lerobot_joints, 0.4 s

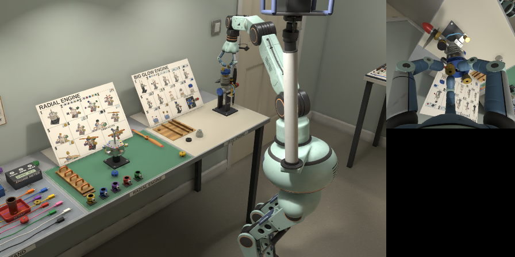R joints 45 38 57 10 80 -130, 443 -419 1070, 3 6 -100, 13 99 6, 29, tips 0 -23 132, 19 11 132, -19 11 132. Torso joints 268. Base. Camera -357 1651 1871, 39 -79 -48, -89 -45 2
{"j1.pos": 45.4, "j2.pos": 38.3, "j3.pos": 57.5, "j4.pos": 9.7, "j5.pos": 79.8, "j6.pos": -129.7, "grip.pos": 20, "thumb_x.pos": 0.0, "thumb_y.pos": -22.7, "thumb_z.pos": 132.1, "index_x.pos": 19.4, "index_y.pos": 11.2, "index_z.pos": 132.4, "middle_x.pos": -19.3, "middle_y.pos": 10.9, "middle_z.pos": 132.4, "t1.pos": 267.7, "forward.pos": 0.0, "left.pos": 0.0, "turn_left.pos": 0.0}

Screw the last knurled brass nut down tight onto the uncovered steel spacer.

{"j1.pos": 45.4, "j2.pos": 38.2, "j3.pos": 57.7, "j4.pos": 9.7, "j5.pos": 79.5, "j6.pos": -127.4, "grip.pos": 11, "thumb_x.pos": 0.0, "thumb_y.pos": -15.3, "thumb_z.pos": 132.1, "index_x.pos": 13.0, "index_y.pos": 6.9, "index_z.pos": 132.5, "middle_x.pos": -12.9, "middle_y.pos": 7.6, "middle_z.pos": 132.5, "t1.pos": 267.7, "forward.pos": 0.1, "left.pos": 0.1, "turn_left.pos": 0.0}
